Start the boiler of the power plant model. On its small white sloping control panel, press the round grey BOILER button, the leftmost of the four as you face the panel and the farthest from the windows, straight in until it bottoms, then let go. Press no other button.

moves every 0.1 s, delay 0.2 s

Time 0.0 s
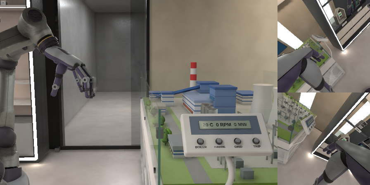C508 R447527480500600500598500480106t516488636i528615637m505616638r482616634 L425535564499600500402499519106t517512636i528385637m506384638r482384634

hold
Rt508504502i500504499m500501500
Rt541529501i502517492m500512499r500505499
Rt564563486i503527485m500527494r498516494
Rt557590463i504538471m500542482r497530486
Rt513597448i503527477m500540477r497530483
Rt486569459i502515485m500524483r497528478
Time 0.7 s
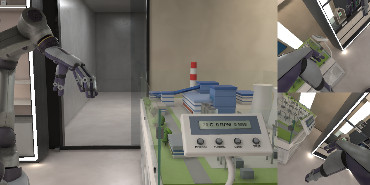C508 R447527480500600500598500480092t569526632i531635627m505634635r481626631 L425535564499600500402499519106t517512636i528385637m506384638r482384634

Rt478537477r499511491
Rt490511492i500498503m500501499r499505496
Rt495494505i497473523m500482514r501490509
Rt491477513i493437534m500422524r505446524
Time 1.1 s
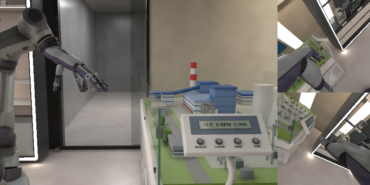C508 R447527480500600500598500480036t570608585i533656608m505665616r478656611 L425535564499600500402499518106t517512636i528385637m506384638r482384634

Rt480462513i491412526m500388501r509397506
Rt467452502i493425509m500395469r509391471
Rt469461493r506429460
hold
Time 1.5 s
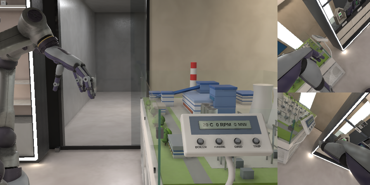C508 R447527480500600500598500480000t552584597i525585643m505574635r486580634 L425535564499600500402499518106t517512636i528385637m505384638r482384634

Rt489489495i500496499m500494490r500494490
Rt493496496i500498499r500496491
R506502500501501500500t498498499i500496499
R515505501504502499500t498498499
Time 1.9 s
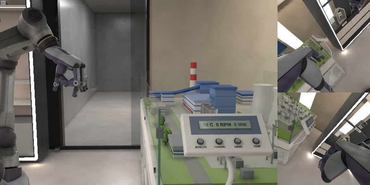C508 R447527480500600500598500480000t527551592i523557639m505538601r489533596 L425535564499600500402499518106t517512636i528385637m505384638r482384634

R526508502506503499500t497499498i500499500r500500498
R535510503508504498500t498499498
R543512504509506497500
R546513503510506497500
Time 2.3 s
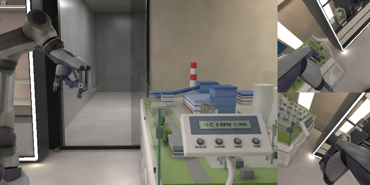C508 R456530481501600506597500477000t524549589i522553637m506536599r489531588 L425535564499600500402499518106t517512636i528385637m506384638r482384634

R549514504511506497500
R550515504511506497500
R550515505510506497500
R551516506510507496500
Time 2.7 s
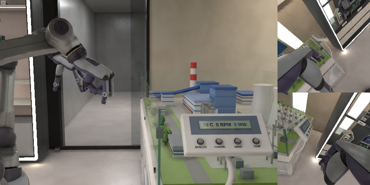C508 R474535483505598520595501470000t524548589i522552637m506536598r489531588 L424535564499600500402499518106t517512636i528385637m505384638r482384634

R550516506510507496500
R549516506509506497500
R549516507509505497500
R550516508510505497500
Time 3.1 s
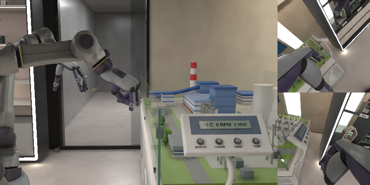C508 R496541486511594534592503462000t524548589i522552637m505536598r489531588 L425535564499600500402499518106t517512636i528385637m506384638r482384634

R549517508509506497500
R548518509509506497500
R548519510509505497500
R548520511508505497500
